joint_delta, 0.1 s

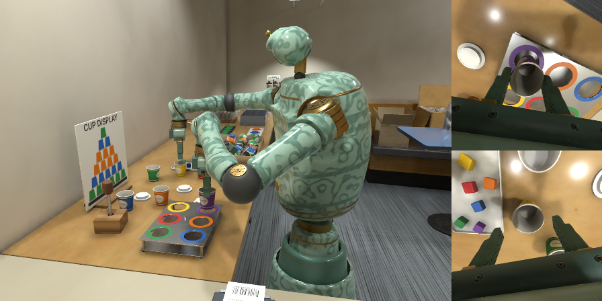R joints 87 52 -79 94 118 -111 75, 532 -300 104, 1 0 -100, -5 100 0, 78. L joints 72 35 -65 121 126 -138 128, 411 133 108, 0 -1 -100, 5 100 -1, 48. Torso joints 272. Base. Camera 401 1097 518, -5 -96 -28, -100 5 -1

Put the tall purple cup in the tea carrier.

R464491502488456537478500 L444493514493447498478498 B500500500
